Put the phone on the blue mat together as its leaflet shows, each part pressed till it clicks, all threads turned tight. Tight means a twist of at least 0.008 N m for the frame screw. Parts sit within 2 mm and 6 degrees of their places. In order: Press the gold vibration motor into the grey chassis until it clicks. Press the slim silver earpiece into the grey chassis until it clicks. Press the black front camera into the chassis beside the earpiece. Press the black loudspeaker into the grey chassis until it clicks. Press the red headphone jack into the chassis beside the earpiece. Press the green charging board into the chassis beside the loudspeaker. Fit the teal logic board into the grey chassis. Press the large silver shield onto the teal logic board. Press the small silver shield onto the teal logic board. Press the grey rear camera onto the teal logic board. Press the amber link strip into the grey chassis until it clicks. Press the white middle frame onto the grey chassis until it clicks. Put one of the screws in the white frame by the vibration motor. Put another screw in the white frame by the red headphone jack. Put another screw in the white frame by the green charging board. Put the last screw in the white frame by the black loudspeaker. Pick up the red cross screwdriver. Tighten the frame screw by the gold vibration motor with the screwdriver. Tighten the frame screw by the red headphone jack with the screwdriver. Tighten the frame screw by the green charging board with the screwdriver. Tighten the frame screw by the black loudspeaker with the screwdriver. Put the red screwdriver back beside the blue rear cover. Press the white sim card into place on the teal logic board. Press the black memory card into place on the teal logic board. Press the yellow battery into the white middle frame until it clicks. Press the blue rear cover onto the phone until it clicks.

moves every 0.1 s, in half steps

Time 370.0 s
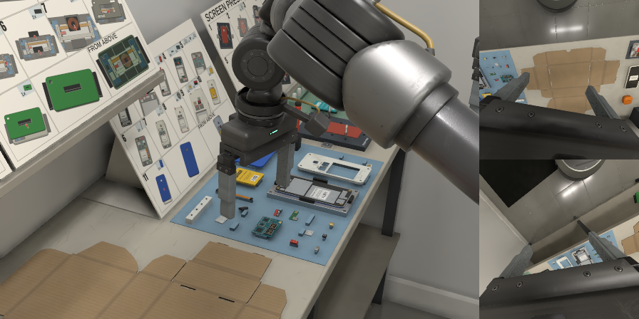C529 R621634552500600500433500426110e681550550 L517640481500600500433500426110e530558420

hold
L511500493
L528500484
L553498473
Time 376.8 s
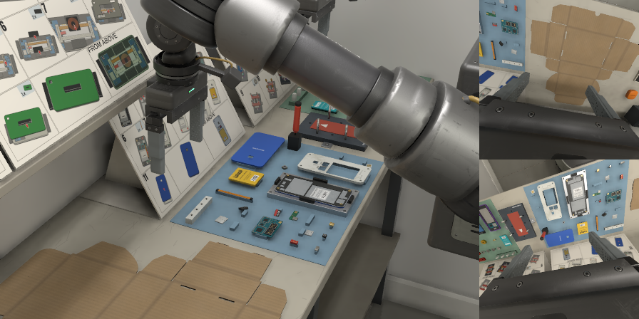C529 R547634614500600500457500410110e605550628 L486640512500600500457500410110e497555452

hold
hold
hold
B500500500
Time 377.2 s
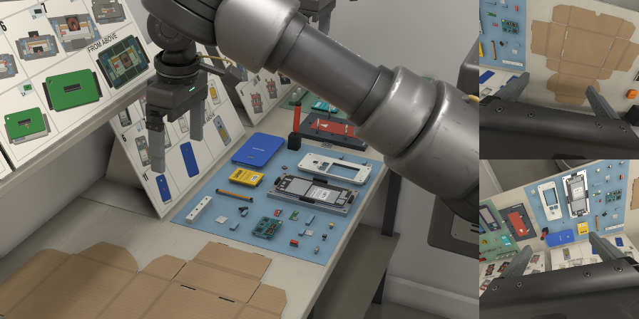C529 R547634614500600500457500410110e605550629 L486640512500600500457500410110e497555453

R500510500e500510500 L500510500e500510500
R502528501e500528500 L502526501e500528500
R502544501e500542500 L500542500e500542500
R500548500e500548500 L500548500e500548500
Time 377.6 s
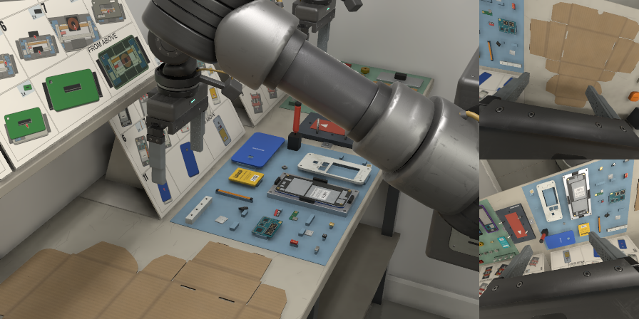C529 R547640614500600500457500410110e605555629 L486646512500600500457500410110e496560453

R498544499e500544500 L500544500e500544500
R500532500e500536500 L500534500e501536498
R500514500 L500516500
hold
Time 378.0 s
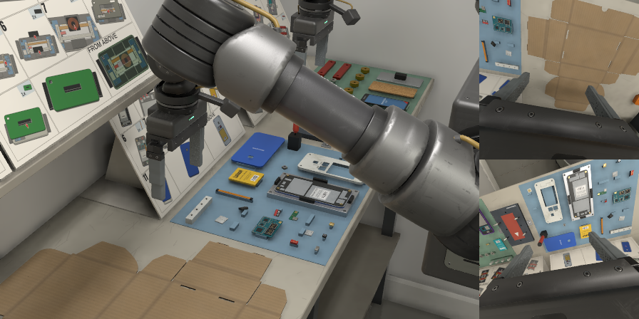C529 R547646614500600500457500410110e605562629 L486651512500600500457500410110e497567453

R501500498
hold
hold
hold
R502504491500486500496
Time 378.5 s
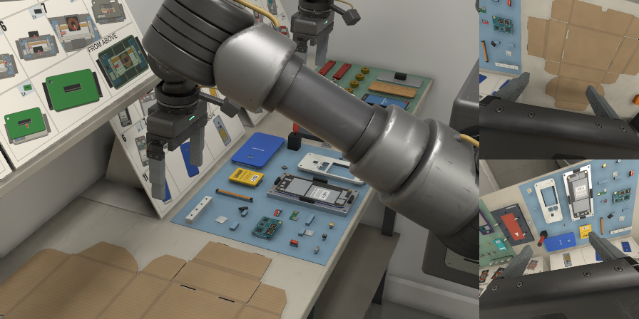C529 R547646614500600500457500410110e605562629 L486652512500600500457500410110e497567453

R504510480500468500487
R506518464500446500500
R510524454500426500478
R512528448500414500500e486498491
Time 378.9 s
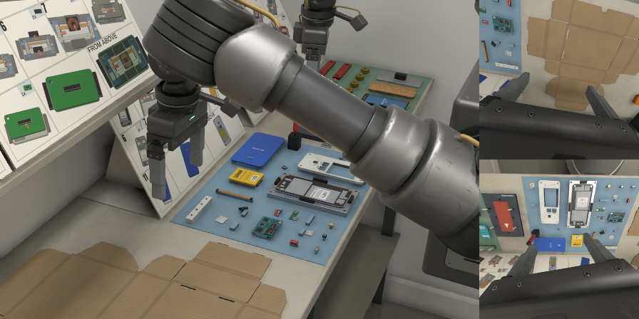C529 R548649607500600500491500400087e604562628 L486652512500600500457500410110e497567453

R512530445500408500490e483496489
R511530442500408500500e478498489
R511530442500408500490e475502490
R512530445498408499500e470504489
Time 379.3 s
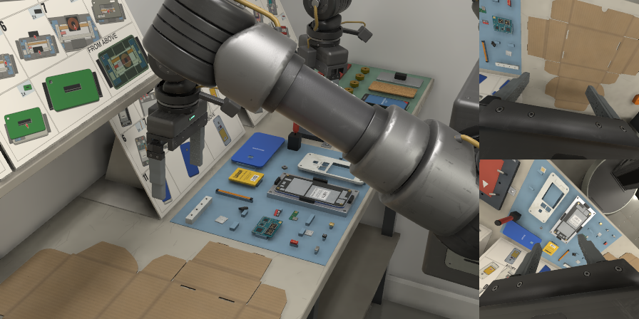C529 R551656596500600501554501416067e599562626 L486651512500600500457500410110e497567453

R512530445498408499491e469504487
R510530444500408500500e466504485
R511530442500410500490e463506482
R511528442500408500500e460508480
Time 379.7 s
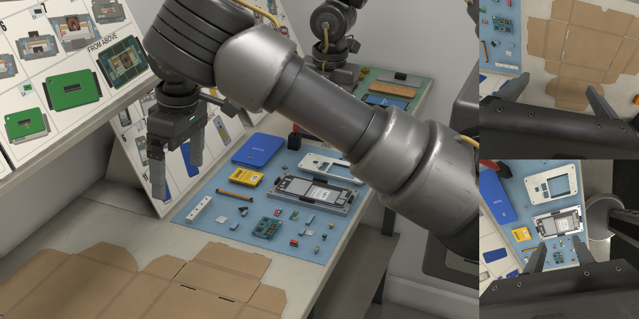C529 R553662584500600501594500466048e592563622 L486652512500600500457500410110e497567453

R510530444500408500490e457508480
R510530444499408502500e455510476
R513530443498408499490e453512472
R512530445498410499500e451514468
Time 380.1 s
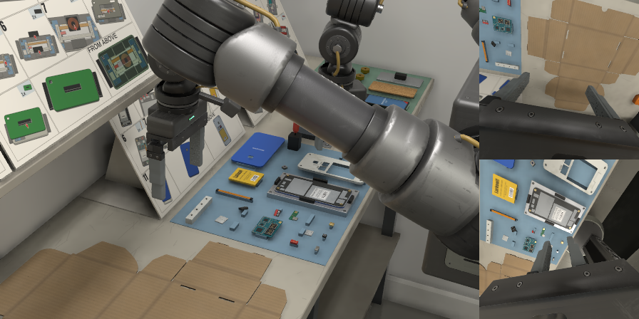C529 R555668573500600500595500531028e582565617 L486652512500600500457500410110e497567453

R510530444500410500491
R510532444500410500500
R512540448500414500496
R509556461500432500500
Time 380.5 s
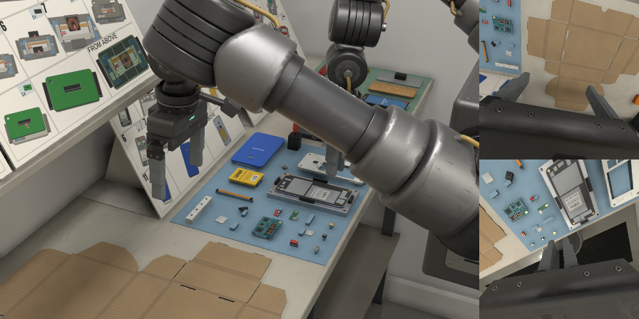C529 R557675561500600501557499582015e571570609 L486652512500600500457500410110e497567453

R506568474499456502500
R503562487499478502500e465552489 L500500500
R501542496500492500500
R500520500500498500500
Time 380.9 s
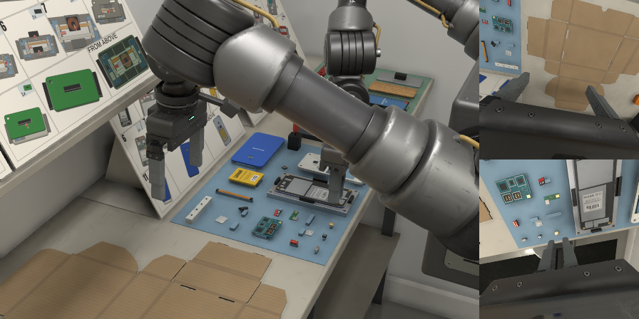C529 R558687558500600500539500592015e563580606 L486652512500600500457500410110e497567453

hold
hold
hold
R504510495
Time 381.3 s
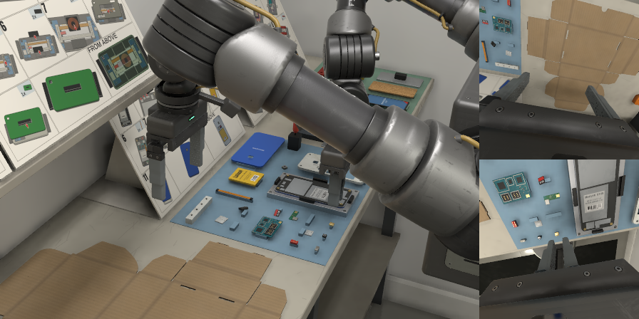C529 R558688558500600500539500592015e563581606 L486652512500600500457500410110e497567453

R505522491
R503538490
R501546493
R501540496
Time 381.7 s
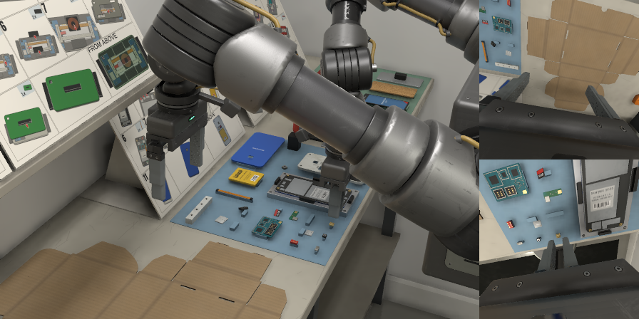C529 R559695556500600500539500592015e559588605 L486652512500600500457500410110e497567453

R501526498
hold
hold
R500500500
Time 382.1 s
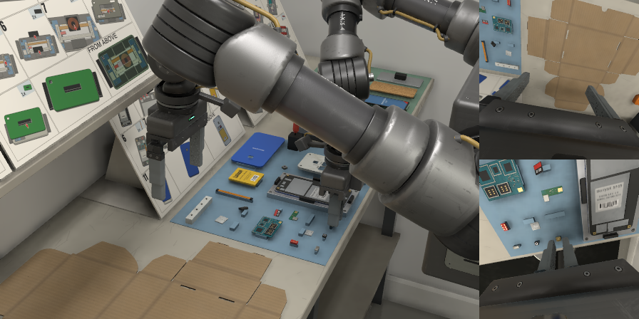C529 R559698556500600500539500592015e558592604 L486652512500600500457500410110e497567453

hold
hold
hold
R503504500
R503508500500502500500
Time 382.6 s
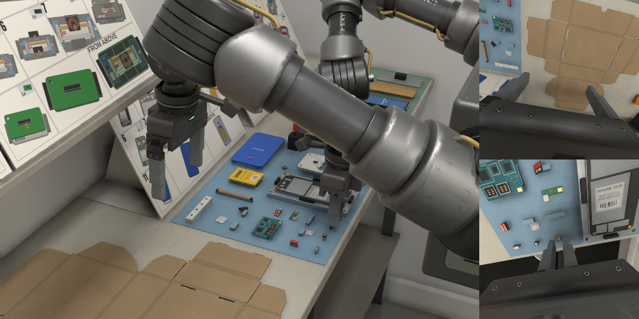C529 R559699556500600500539500592015e558592605 L486652512500600500457500410110e497567453

R500510500
R500506500
R500504500
hold
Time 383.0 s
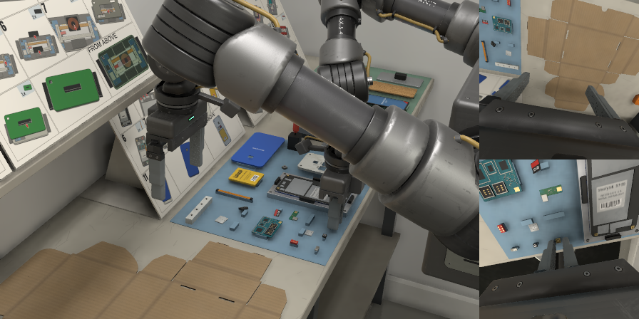C529 R559700556500600500539500592015e558594605 L486652512500600500457500410110e497567453

hold
R500500500500500500485
hold
hold
hold
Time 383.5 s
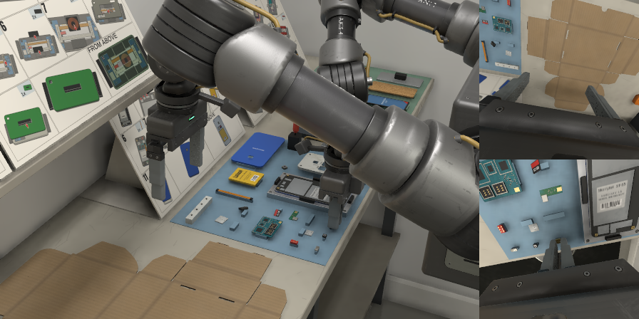C529 R559700556500600500539500592008e558594605 L486652512500600500457500410110e497567453

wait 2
R501478498
R496460505
R471456536e534452531
R444466571e552462553
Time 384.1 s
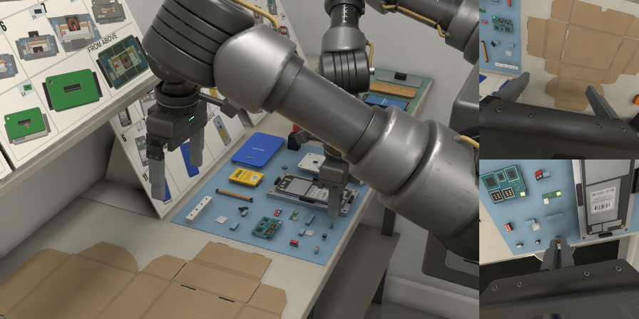C529 R557694558500600500539500592008e561588607 L486652512500600500457500410110e497567453

R424482596e556480561
R418496606e548498552
R423506597e532512539
R434512580e522532533
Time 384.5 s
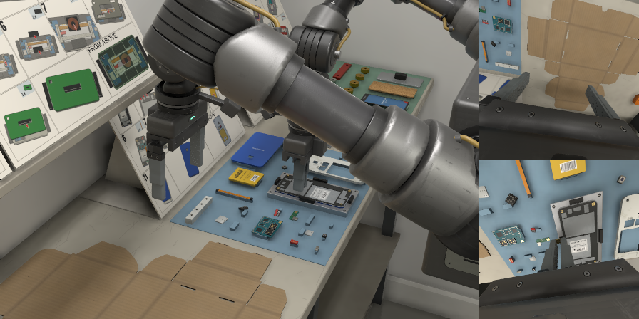C529 R541692579501600499540500592008e571586618 L486652512500600500457500410110e497567453

R462522546e508540522
R488530518e498534509
R497522503
hold
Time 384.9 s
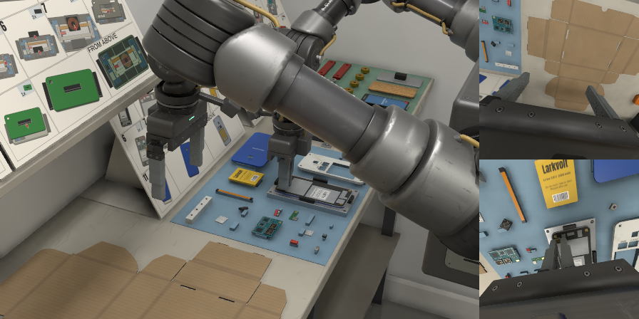C529 R536697585500600500540500592008e571592621 L486652512500600500457500410110e497567453

hold
hold
hold
hold
R501502498
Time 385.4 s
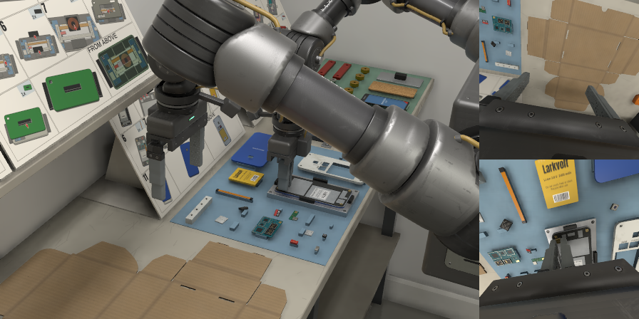C529 R536697585500600500540500592008e571593620 L486652512500600500457500410110e497567453

R501504498
R503506500
hold
R500502500
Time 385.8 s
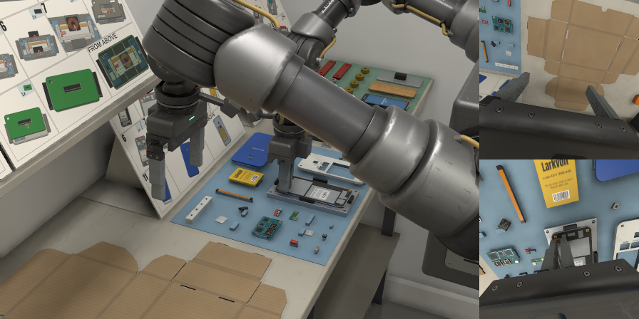C529 R536698585500600500540500592008e571593621 L486652512500600500457500410110e497567453

R500500500500500500510
R501500498500500500507
hold
R500500500
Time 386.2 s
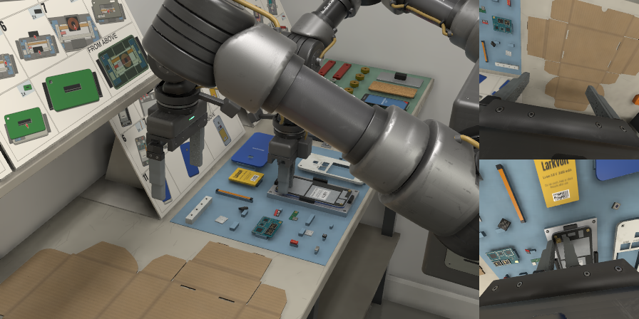C529 R536698584500600500540500592015e571593621 L486652512500600500457500410110e497567453

hold
hold
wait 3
R500494500
R500490500
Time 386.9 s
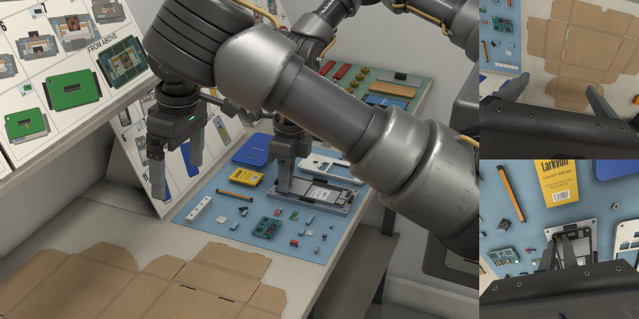C529 R536698585500600500540500592015e571593621 L486652512500600500457500410110e497567453

R496492502
R492498504
R493500502
R497500500
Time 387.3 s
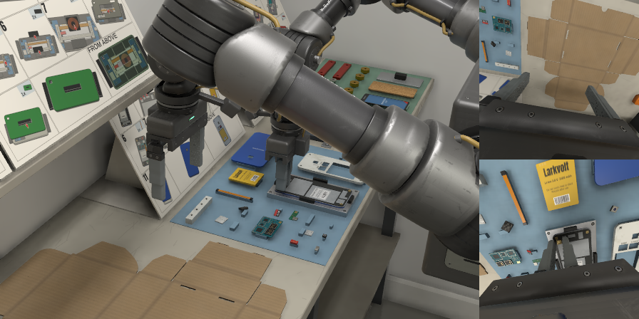C529 R535697585500600500540500592015e571593620 L486652512500600500457500410110e497567453

hold
R500500500500500500485
hold
hold
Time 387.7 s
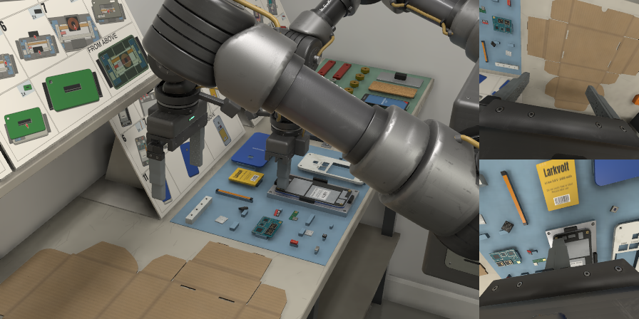C529 R535697585500600500540500592000e571593620 L486652512500600500457500410110e497567453

hold
hold
R500502500
R500506500
R500510500
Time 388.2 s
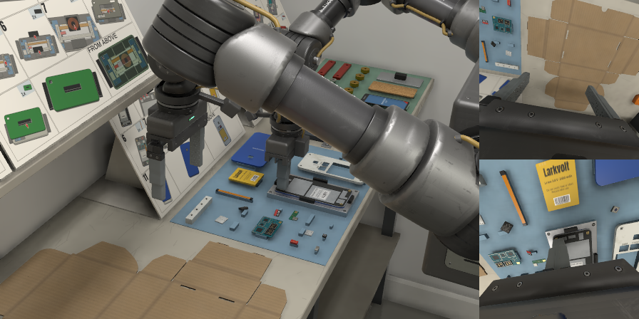C529 R535698585500600500540500592000e571593620 L486652512500600500457500410110e497567453

R502510501
R502512501
hold
hold
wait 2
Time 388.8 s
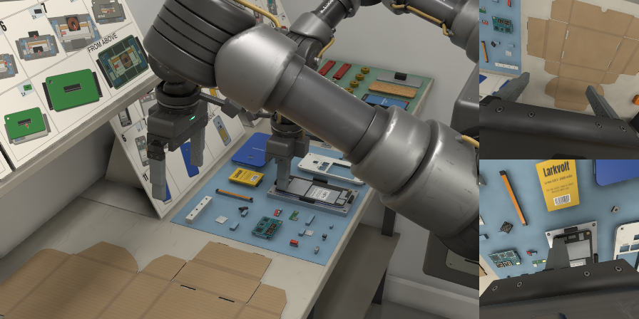C529 R535698585500600500540500592000e571594620 L486652512500600500457500410110e497567453

R502498501
R504482495500500500510
R508468468500500500507
R519464436500500500506
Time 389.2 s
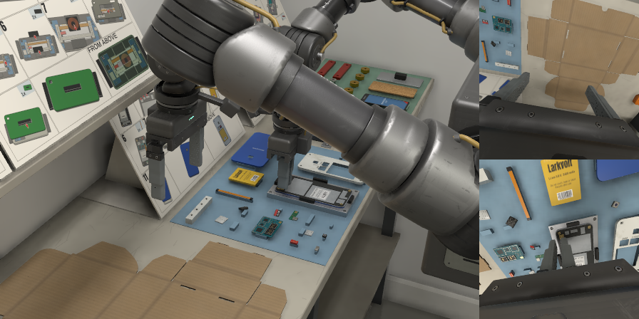C529 R536694581500600500540500592010e571591620 L486652512500600500457500410110e497567453

R526476405e463478454
R530490390500500500503
R531500386
R533500385498500499505
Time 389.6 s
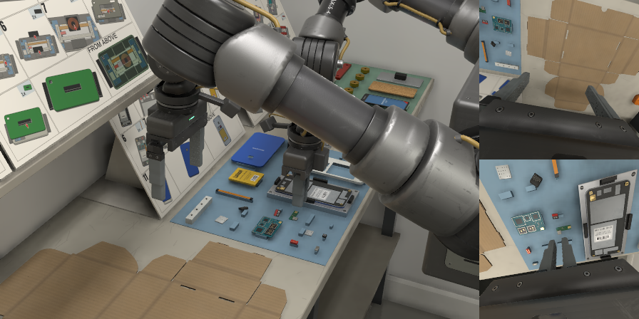C529 R542692559499600500540500592017e562589609 L486652512500600500457500410110e497567453

R533500387
R533502390
R526514408
R519528433e465522432
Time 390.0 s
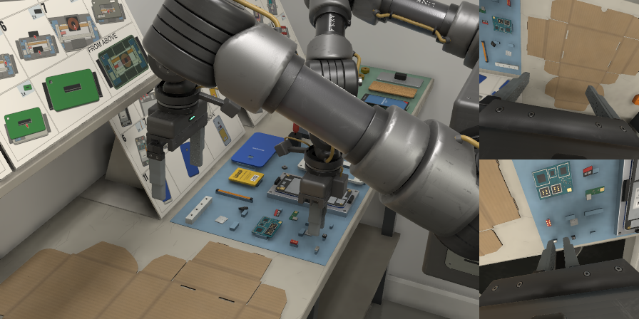C529 R548694538500600500540500592017e551591592 L486651512500600500457500410110e497567453

R511534465
R505528488
R501516498500500500500
hold
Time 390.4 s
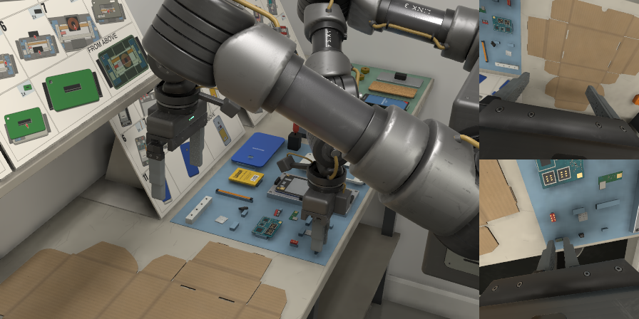C529 R549698535500600500540500592017e548595586 L486652512500600500457500410110e497567453

hold
hold
R499504502
R500508503
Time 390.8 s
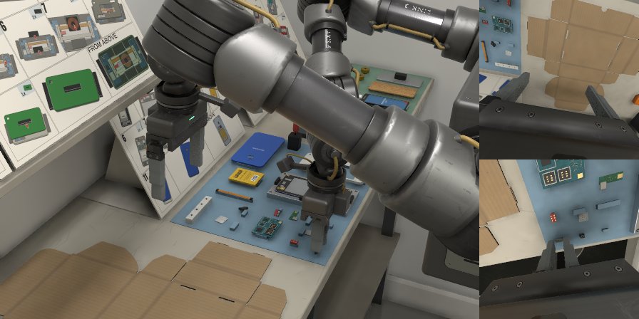C529 R549699535500600500540500592017e548595586 L486652512500600500457500410110e497567453

R500508503
R500506500
hold
R500504500
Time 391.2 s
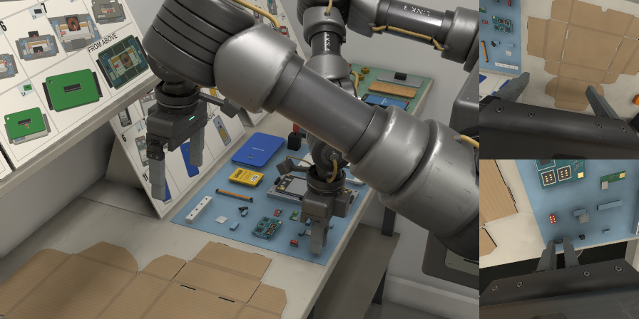C529 R549700535500600500540500592017e548597586 L486652512500600500457500410110e497567453

R500502500
hold
R500500500500500500483
hold
hold
